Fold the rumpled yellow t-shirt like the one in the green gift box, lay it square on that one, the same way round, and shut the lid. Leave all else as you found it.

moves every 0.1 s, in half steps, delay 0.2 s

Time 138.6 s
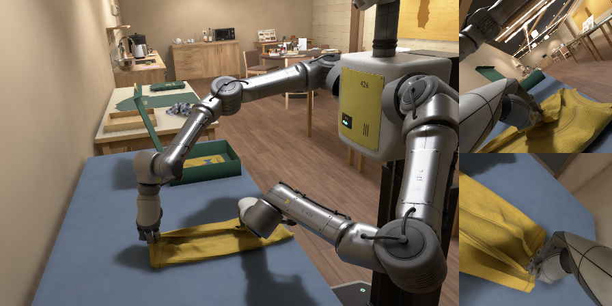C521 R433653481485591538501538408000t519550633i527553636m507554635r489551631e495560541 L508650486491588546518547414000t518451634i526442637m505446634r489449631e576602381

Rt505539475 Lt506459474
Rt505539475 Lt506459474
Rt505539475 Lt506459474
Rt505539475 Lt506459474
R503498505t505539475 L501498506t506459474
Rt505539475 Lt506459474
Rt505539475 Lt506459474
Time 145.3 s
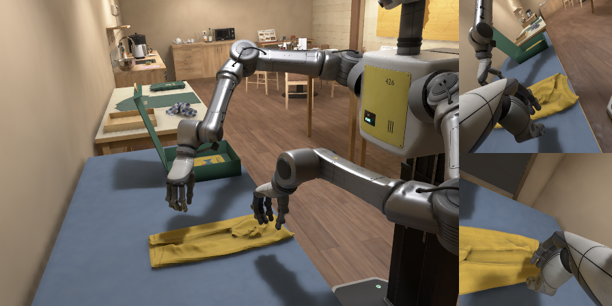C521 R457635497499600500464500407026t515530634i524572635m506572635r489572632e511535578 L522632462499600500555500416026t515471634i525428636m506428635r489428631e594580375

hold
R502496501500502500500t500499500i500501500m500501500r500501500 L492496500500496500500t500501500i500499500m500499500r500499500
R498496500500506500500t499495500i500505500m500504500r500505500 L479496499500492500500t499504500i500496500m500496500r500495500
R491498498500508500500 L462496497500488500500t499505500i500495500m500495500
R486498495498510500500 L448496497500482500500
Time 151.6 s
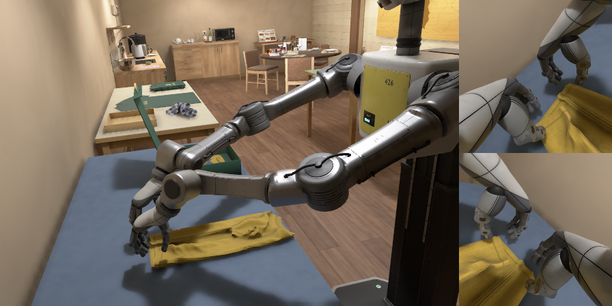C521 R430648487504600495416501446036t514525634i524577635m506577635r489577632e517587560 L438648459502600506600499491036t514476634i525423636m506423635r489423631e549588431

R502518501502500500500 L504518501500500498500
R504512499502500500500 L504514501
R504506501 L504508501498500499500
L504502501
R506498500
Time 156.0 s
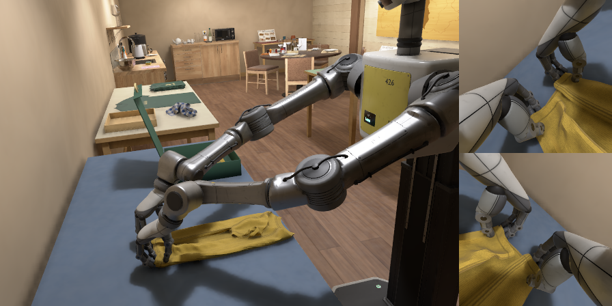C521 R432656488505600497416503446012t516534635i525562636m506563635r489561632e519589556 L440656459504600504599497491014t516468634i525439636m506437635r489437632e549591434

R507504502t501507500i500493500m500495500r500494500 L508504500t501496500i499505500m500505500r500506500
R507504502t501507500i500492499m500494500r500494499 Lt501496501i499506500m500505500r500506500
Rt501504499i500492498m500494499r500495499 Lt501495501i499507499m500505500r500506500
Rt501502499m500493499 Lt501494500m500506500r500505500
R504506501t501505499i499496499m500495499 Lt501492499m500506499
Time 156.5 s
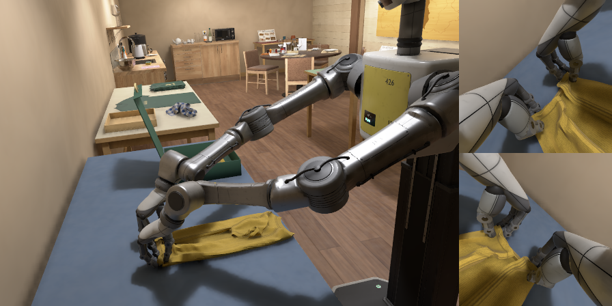C521 R432656488505600497416503446003t516538636i526556636m507558636r489553631e519590558 L441656459504600504600497491005t516465635i525444636m506443636r489446632e549591433

Rt503523493i496489496m499494497 Lt502486496i498507498m500504498
Rt505539483i494480491m499491494 L506504499t504468488i496516493m499508495
Rt507550472i492472485m499486491 Lt506454477i493524487m499513492
Rt507548472 Lt507452474i493528485m499514492
Rt507547473 Lt507453474
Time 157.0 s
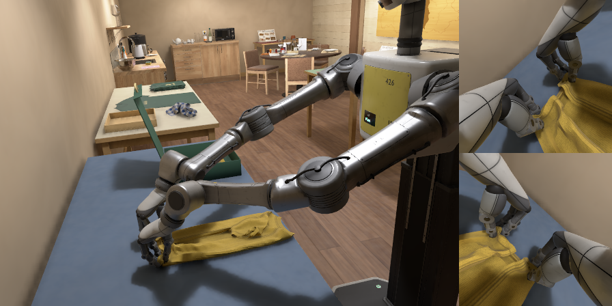C521 R432656488505600497416503446000t517541635i526555636m503556635r489551631e519590558 L441656459504600504600497491000t517461635i523445636m503446635r489449632e549591433

Rt507546473m504488493r500501501 Lt507454474r500499500
Rt507546473 Lt507455474
Rt507546473m502487493 L504504499t507454474m502514492
Rt507546473 Lt507455474
Rt507546473 Lt507455474
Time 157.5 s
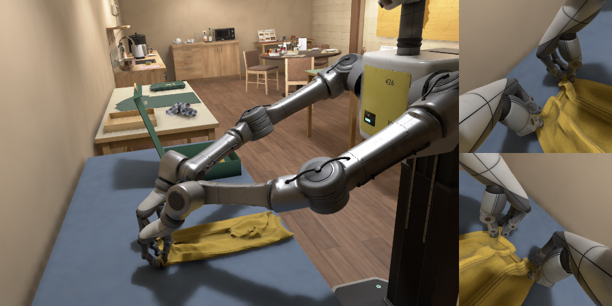C521 R432656488505600497416503446000t517542635i526555636m509556636r489551631e519590558 L441656459503600505600497491000t517460634i526446636m506445636r489449631e550592433

Rt507546473 Lt507455474i491527485m498516491
Rt507546473 Lt507455474
R505498503t507546473 L506498500t507455474
R507488504t507546473 L508488500t507455474
R510480506t507546473 L511480501t506455474
R514472505t507546473 L513472501t506455474
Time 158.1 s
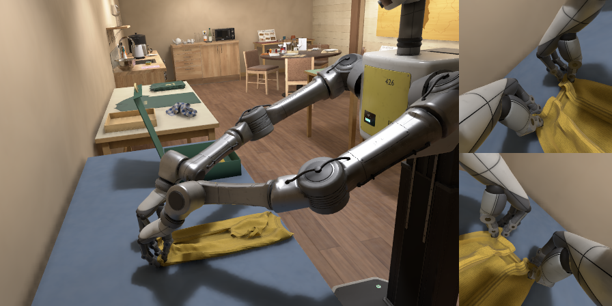C521 R433655488505600497416503446000t517542635i526555636m509557636r489551631e519590560 L441655459504600505600497491000t517459634i526446636m507444636r489449631e550592432

R516466504t507546473 L515468502t506455474
R516466504t507546473 L516468504t506455474
R516466506t507546473 L517466502t506455474
R520464505t507546473 L519464503500500502500t506455474
R522462507499500502500t507546473 L524462504501500504500t506455474
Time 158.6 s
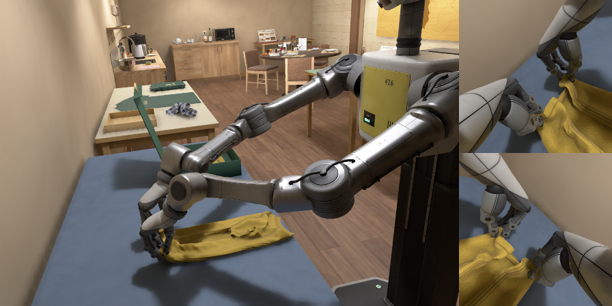C521 R436648489505600497416502446000t517543635i526555636m509557636r489551631e518589567 L444648460503600504600497491000t517459634i526446636m507444636r489449631e552590425

R526460506497500505500t507546473 L528460505501500506500t506455474
R531460509495500505500t507546473 L530460505501500506500t506455474
R532460511497500505500t507546473 L532460506501500506500t506455474
R535460510497500505500t507546473e501496537 L535460510501500506500t506455474e516496471
R538462511495500505500t507546473 L537462509500500508500t506455474
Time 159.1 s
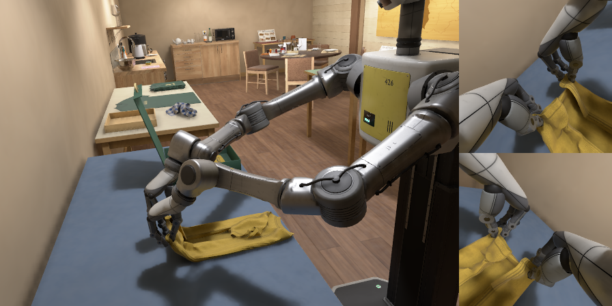C521 R442638490501600495416498446000t517543635i526555636m509557636r489551631e518590578 L450638461498600505600502491000t517459634i526446636m507444637r489449631e557591416

R542462512495500505500t507546473 L542462510500500508500t506455474
R545462514496500507500t507546473 L546464511501500506500t506455474
R549466513496500507500t507546473 L550466510501500506500t506455474
R551468514495500505500t507546473 L551468514502500508500t506455474
R555472515495500505500t507546473 L553470514500500508500t506455474
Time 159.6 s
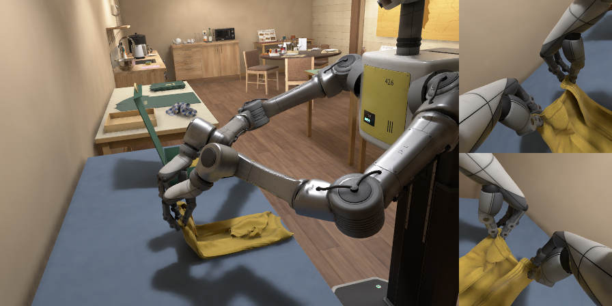C521 R453627493493599490416489447000t517543635i526555636m509557636r489551631e520591590 L462627464490599506599510492000t517459634i527446636m507444637r489449631e563593407

R557474515496498507500t507546473 L557474515500502508500t506455474
R560478516496498507500t507546473 L559478514502502508500t506455474
R562482516496500507500t507546473e515510533 L561482514502500508500t506455474e526512479
R562486517496500507500t507546473 L562486516500500508500t506456474e526514481
R562490516497500505500t507546473 L560490516500500508500t506456474e528518487
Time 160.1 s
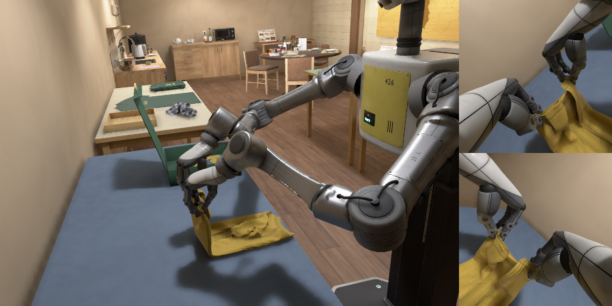C521 R468621497486598485417480448000t517543635i526555636m509557636r489551631e524595601 L477621468481598507598519492000t517459634i527446636m507444637r489449631e571597400

R542494512499500502500t507546473 L542496510t506456474
R517498504t507546473 L517498504t506456474
Rt507546473 Lt506456474
Rt507546473 Lt506456474
Rt507546473 Lt506456474
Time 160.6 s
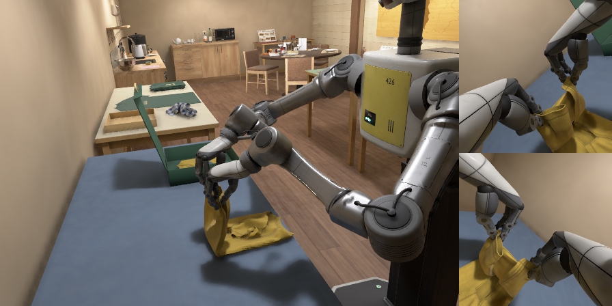C521 R477619499483597484418477448000t517543635i526555636m509557636r489551631e527597605 L485620471478597507597523492000t517459634i527446636m507444637r489449631e575599398

Rt507546473 Lt506456474
Rt507546473 Lt506456474
R500498500t507546473 Lt506456474
Rt507546473 Lt506456474
Rt507546473 Lt506456474
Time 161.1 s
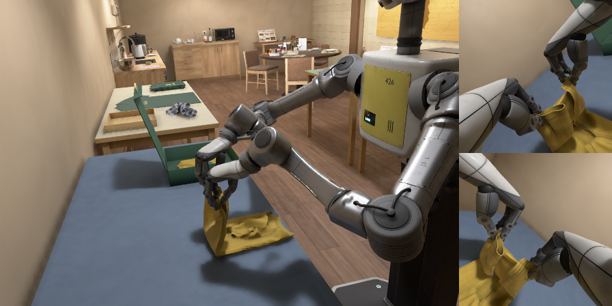C521 R477619499484597484418478448000t517543635i526555636m509557636r489551631e527596605 L485620471478597507597523492000t517459634i527446636m507444637r489449631e575599398

R502498501t507546473 L502498500500500502500t506456474
Rt507546473 Lt506456474
R512498505499500502500t507546473 L513496503t506456474
R535496510495500505500t507546473 L535494510500500506500t506456474
R558496517494500508500t507546473 L555494515500500510500t506456474
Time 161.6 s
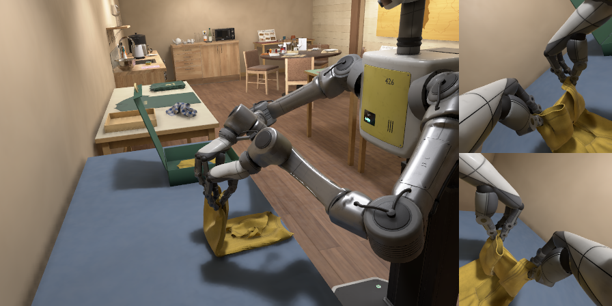C521 R477619500483597483418477448000t517543635i526555636m509557636r489551631e527597606 L485619471477597507597523492000t517459634i527446636m507444637r489449631e576600398

R566500518494500510500t507546473 L564500515500502510500t506456474
R564508517496500509500t507546473 L564508515500502508500t506456474
R559516514496500507500t507546473 L559516514502500508500t506456474e534530496
R555520513496500507500t507546473 L555520513502500508500t506456474
R553522514496500507500t507545473 L553522514500500508500t506456475
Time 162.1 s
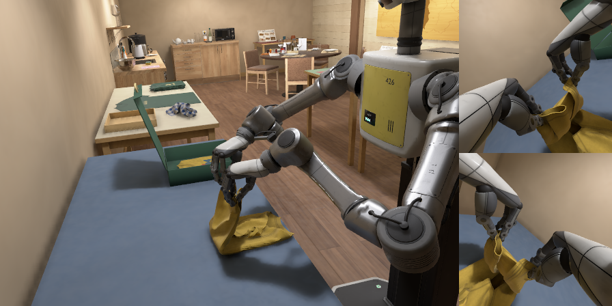C521 R493621504475594478420468450000t517543634i526555636m509557636r489551631e536606612 L501621475468595508594532492000t517458634i527446636m507444637r489449631e585608396

R553524514496500507500t507545473e538530519 L553524514500500508500t506456475
R549526515496500507500t507545473 L550526512500500508500t506456475
R547528513497500505500t507546473 L546530511502500508500t506456474
R542530510497500505500t507545473 L540532511502500508500t506456474
R539534509496500507500t507545473 L538532511500500506500t506456474e540526504
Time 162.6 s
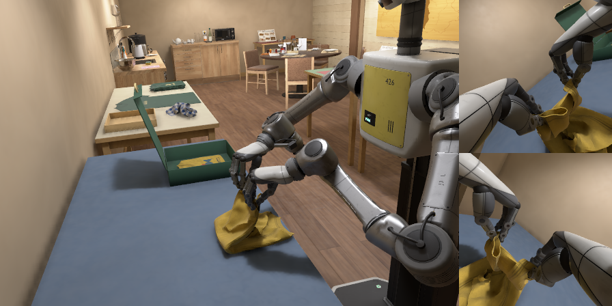C521 R505627507469592475422461451000t517543634i526555636m509557636r489551631e547616617 L513627478461592508592539492000t517458634i527446636m507444637r489449631e597618398

R535534510496500507500t507545473 L535534510500500506500t506456475e540522504
R531534509495500505500t507546473 L533534508502500508500t506456475e544524503
R529534507497500505500t507545473 L528534505502500508500t506456474
R524532506497500505500t507545473 L526532504500500506500t506456474
R522530507497500505500t507545473 L522530505500500506500t506456474
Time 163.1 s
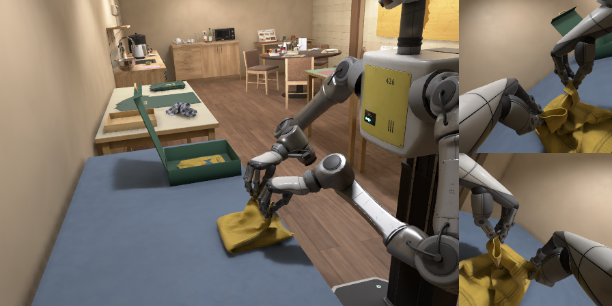C521 R515637509464589471424454453000t517543634i526555636m509557636r489551631e560624621 L522637480454589509588546493000t517458634i527446636m507444637r489449631e609625399

R520530505497500505500t507545473e534512512 L520530505501500506500t506456474
R517528504497500505500t507545473e529510509 L517530504501500506500t506456474
R514528505497500505500t507545473e529512509 L515528502t506456474
R511524503497500505500t507545473e527512508 L511526501499500504500t506456474
R509522504497500505500t507545473e524510504 L509522502501500506500t506456474
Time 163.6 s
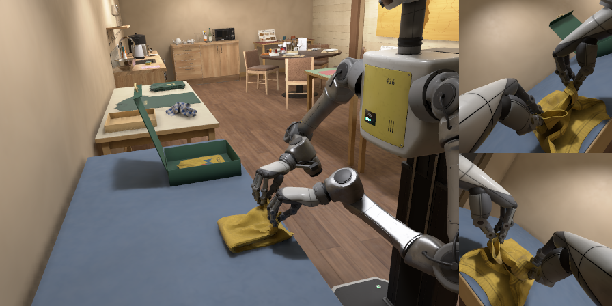C521 R519644511460586469426450454000t517543634i526555636m509557636r489551631e570628624 L526644481450586509586551493000t517458634i527446636m507444637r489449631e619630401

R509520502t507545473e521508503 L509518502501500504500t506456474
R507516502499500502500t507545473e515504502 L509514502500500502500t506456474
Rt507545473 Lt506456474
Rt507545473 L502502500t506456474
R502498500t507545473 Lt506456474
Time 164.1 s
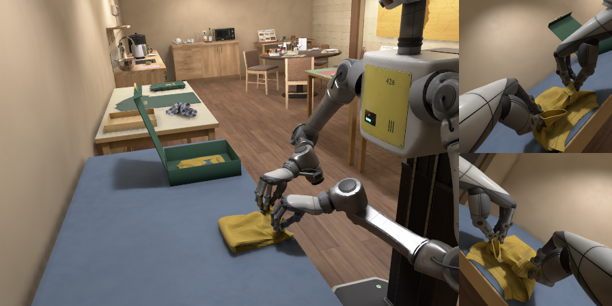C521 R521650511457584468428447456000t517543634i526555636m509557636r489551631e575630625 L528650482447585510584553494000t517458634i527446636m507444637r489449631e623631402

Rt507545473 Lt506456474
Rt507545473 Lt506456474
Rt507545473 Lt506456474
R500498500t507545473 L500498500t506456474
R498500500t507545473 L500498498t506456474
Rt507545473 Lt506456474
Rt507545473 Lt506456474
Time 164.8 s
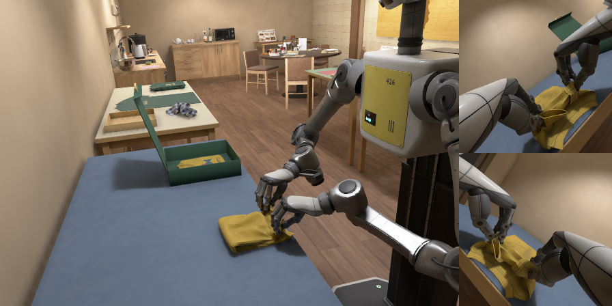C521 R520650511457585468428447456000t517543634i526555636m509557636r489551631e575630625 L528650482447585510584553494000t517458634i527446636m507444637r489449631e623631402

Rt507545473 Lt506456474
Rt507545473 Lt506456474
Rt507545473 Lt506456474
Rt507545473 Lt506456474
Rt507545473 Lt506456474
Rt507545473 Lt506456474
Rt507545473 Lt506456474
Rt507545473 Lt506456474
Rt507545473 Lt506456474
Rt507545473 Lt506456474
Rt507545473 Lt506456474
Rt507545473 Lt506456474
Rt507545473 Lt506456474
Rt506541477i492476488m496487493r500503500 Lt505461479i492523488m498514492r500498500
Rt501518492i497495497m498502498r500510501 Lt501483492i497504497m499498497r500490501
Rt497485500i500521501m499520500r500528501 Lt497515500i499481500m499480499r500472501
Rt495470500i499526499m501526500r500531501 Lt495529501i499470500m499474500r500468501
Rt494466500i499528498m500524500r500522499 Lt494533501i499470499m499476499r500478499
Rt497479499m500515499r500511499 Lt497520500i499481499m500484499r500489499
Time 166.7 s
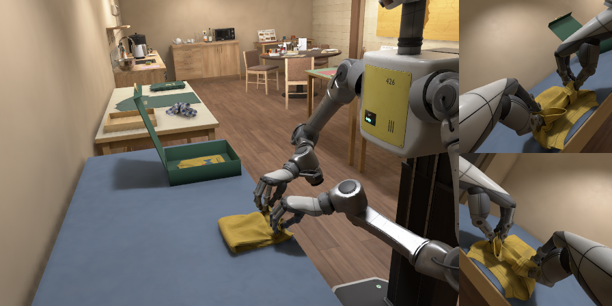C521 R520650511457585468428447456009t517541633i526564637m507567635r489569633e575630625 L528650482447585510584553494008t517460633i526437636m507434635r489431633e623631402

Rt499494500i499508500m500507500r500505499 Lt499505499i499494499m500493499r500495499
Rt500501500i500501500
hold
Ri500499500
hold
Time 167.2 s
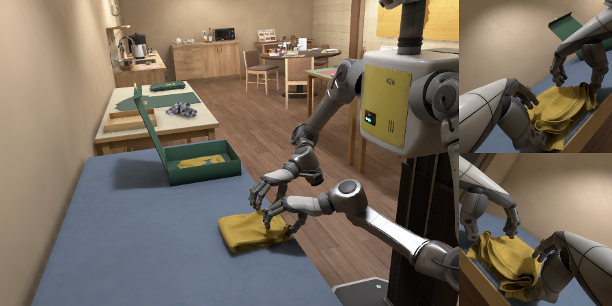C521 R520650511457585468428447456057t513514634i525587635m507587635r489587632e575630625 L528650482447585510584553494056t513485634i525413635m506413635r489413631e623631402

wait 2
R502496500501500498500 L500498502500500498500
R502496500503500495500 L500496500499500496500
R500496500503500495500 L500496500499500494500
R500494500504500493500 L500494500500500492500
R500492500506500490500 L498494500500500490500
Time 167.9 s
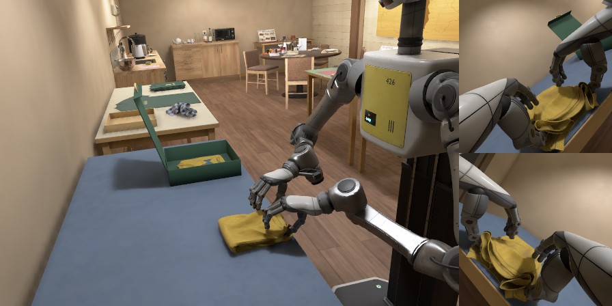C521 R520650511460587469426450455056t513515634i525587635m507587635r489587632e573629624 L528649482451586509586550493056t513485634i524413635m506413635r489412631e622631402

R500494498506500490500 L498494500499500488500
R500494498506500490500 L498494500499500488500
R500492498506500490500 L500494500500498490500
R500494500506500490500 L500494500500498490500
R500494500506500490500 L498492500497500488500
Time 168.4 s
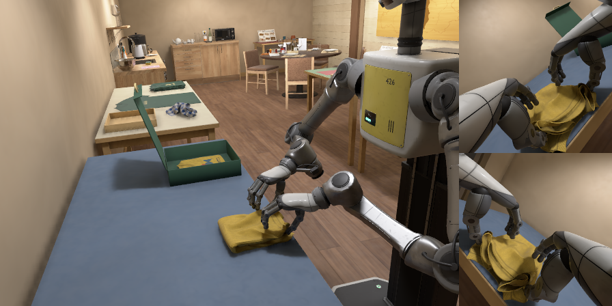C521 R520648511469591474422460452056t513515634i525587635m507587635r489587632e567627623 L527649482460591509591541494056t513485634i524413635m506413635r489412631e616629401

R500494500506500490500 L498494500497500488500e468486496
R500494498508500492500 L500494500499500488500
R500494498508500490500 L500494500499500488500
R502494500506500490500 L500494500500500490500
R502494500504500493500 L498494500500500490500
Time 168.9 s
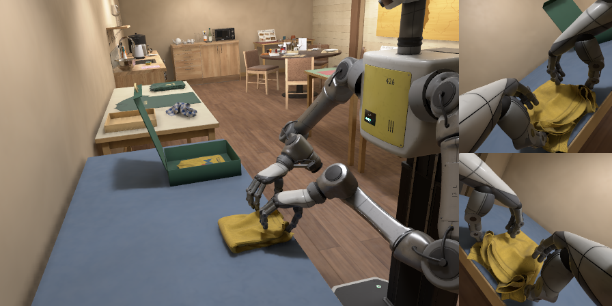C521 R520647511478595480419470450056t513515634i525587635m507587635r489587632e561625620 L527647482470595507595530493056t513485634i524413635m506413635r489412631e609627401

R500494500505500495500 L500496500498500492500
R500496500503500495500 L500496500499500494500
hold
R502496500
R502496500502500500500
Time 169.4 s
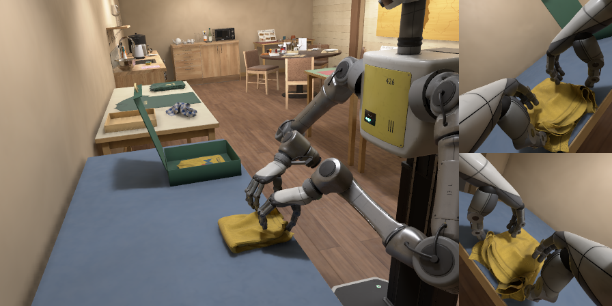C521 R520647511482597482418475449056t513515634i525587635m507587635r489587632e558623619 L527647481476597507597525493056t513485634i524413635m506413635r489412631e606625401

hold
hold
hold
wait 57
R500500502501498498500 L502498500500502498500
R500500502503496495500e482486502 L502498500500502494500
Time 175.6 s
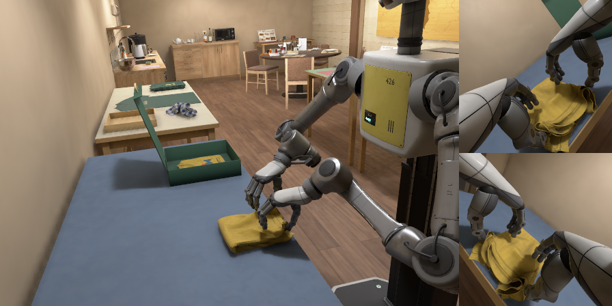C521 R520647511482597483417476449056t513515634i525587635m507587635r489587632e557623618 L527647481476597507597525493056t513485634i524413635m506413635r489412631e606625401

R500498502504496493500 L502498500500504490500
R500498502506494490500 L501498498499506488500
R500498502509492487500 L501498498498508484500
R500498502511492485500 L503498497498508482500
R500498502511492485500 L501498498498508482500
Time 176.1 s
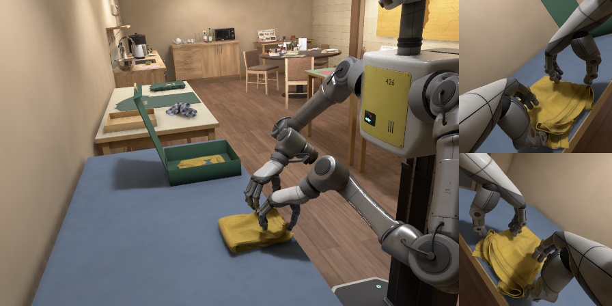C521 R520647512492599488419487443056t513515634i525587635m507587635r489587632e552619619 L527647481488599507598513487056t513485634i524413635m506413635r489412631e601622399

R500500500511492485500 L501500498498508482500
R500502500511492485500 L501500498498508482500
R500502500511492485500 L500500500498508482500
R500506500511492485500 L500504500498508482500
R500510498509492485500 L498508500500508484500e474476496
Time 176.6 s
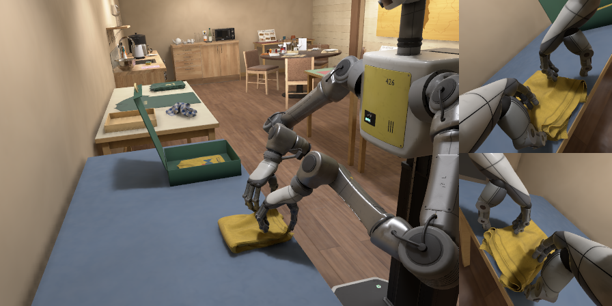C521 R520648512507600499423505437056t513515634i525587635m507587635r489587632e544612617 L528648480505600505598496480056t513485634i524413635m506413635r489412631e594616397

R500512498506496490500 L500514500499506488500
R500514500505498495500 L500514500500504492500
R502512501503498495500 L502512501
R502506500 L502508501500502498500
R502502500
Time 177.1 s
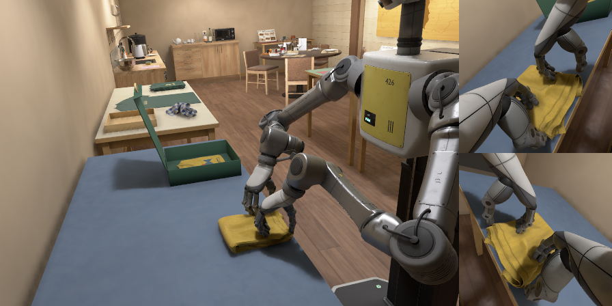C521 R520652512515599504426514434056t513515634i525587635m507587635r489587632e540610615 L528652480515599504596487476056t513485634i524413635m506413635r489412631e591613397

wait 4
R502500500 L502500500
hold
L502500500
R502500501
L502502501
hold
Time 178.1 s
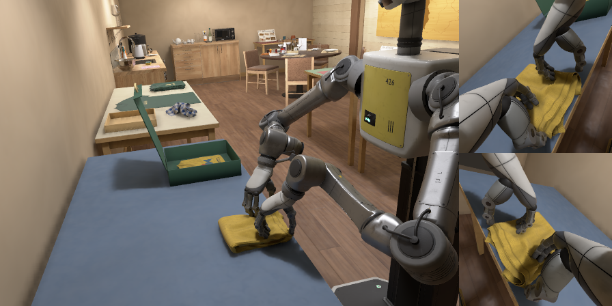C521 R520652512515599504426514434056t513515634i525587635m507587635r489587632e541610615 L528652480515599504596486475056t513485634i524413635m506413635r489412631e591613397

R502500500
Rm500499500
L502500500
hold
R502500501
L502500500
hold
R502500500m499500499 L502500501
L502500501
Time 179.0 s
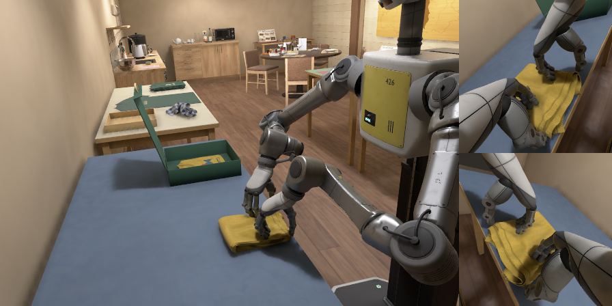C521 R520653512515599504426514434055t513515634i525587635m506587635r489587632e541610615 L528653480515599504596486475056t513485634i524413635m506413635r489412631e591613397

hold
R502500501 L502500500
L502502500i501501501
Rm500500501
hold
Rm501500501
Lm501500501
hold
R504500499
R506500500 L507500502
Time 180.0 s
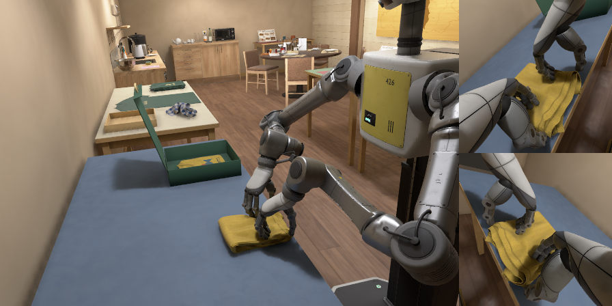C521 R520653512515599504426514434055t513515634i525587635m507587635r489587632e541610615 L528653480515599504596487475056t513485634i525414636m507413636r489412631e591614397

R509500502 L509500502i499500499
R511500503 L511500503
R511500503 L511500503
R511500503 L513500503m499500500
R511498501 L511498503
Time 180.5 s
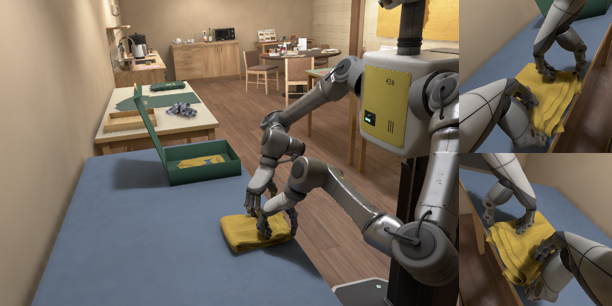C521 R522653513515599504426514434055t513515634i525587635m507587636r489587632e542611615 L530653481515599504596487475056t513485634i525413635m507413636r489412631e592614397

R511500501 L511500501
R509500502m499500500 L509500502
L504500501
Lm500501499
hold
